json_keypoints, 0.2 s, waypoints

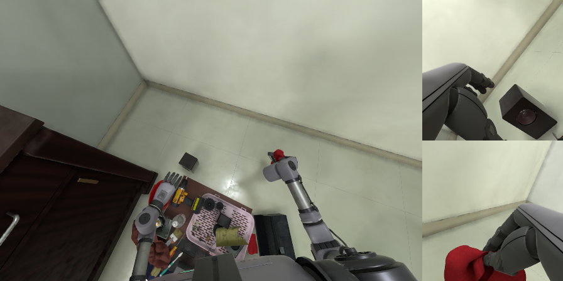R 352 -461 302, 36 -27 -89, -5 -96 27, 0, tips 14 39 124, 21 50 126, 5 49 126, -11 47 122, -28 49 109. L 302 187 280, 42 -6 -91, -69 63 -36, 96, tips 15 12 123, 26 -105 124, 5 -106 125, -16 -106 122, -40 -102 103. Base. Head -9 69. Camera 217 -10 1104, 36 -6 -93, -15 -99 0
{"right": {"points": [308.7, -428.5, 409.4, 352.7, -451.6, 299.7, 351.6, -470.8, 305.1], "thumb": [13.6, 39.1, 124.5], "index": [20.7, 50.5, 125.7], "middle": [5.0, 49.4, 125.5], "ring": [-10.8, 47.5, 122.0], "little": [-28.4, 48.6, 109.5]}, "left": {"points": [251.1, 194.1, 388.6, 261.8, 223.9, 259.1, 341.6, 150.7, 300.8], "thumb": [15.0, 12.0, 123.1], "index": [25.9, -105.4, 124.4], "middle": [5.0, -106.2, 125.3], "ring": [-16.1, -106.4, 121.7], "little": [-39.7, -102.0, 103.2]}, "base": [0.0, 0.0, 0.000], "head": [-0.150, 1.200]}

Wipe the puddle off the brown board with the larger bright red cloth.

{"right": {"points": [305.9, -426.3, 408.5, 349.7, -449.1, 298.7, 348.7, -468.7, 304.2], "thumb": [21.4, 79.1, 101.1], "index": [18.7, 25.2, 112.6], "middle": [5.0, 38.0, 119.0], "ring": [-11.2, 47.3, 122.0], "little": [-28.5, 49.1, 109.4]}, "left": {"points": [248.3, 196.4, 388.5, 258.8, 226.3, 259.0, 338.6, 153.1, 300.5]}, "base": [-13.1, 11.3, 0.000], "head": [-0.151, 1.200]}
